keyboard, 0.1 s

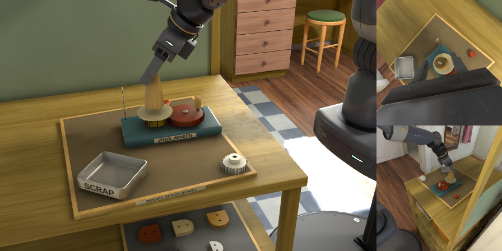R -88 338 819, -56 82 14, 22 -1 97, 58. Base. Camera 499, -1 50 87, 100 2 0

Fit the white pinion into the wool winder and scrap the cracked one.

> f8
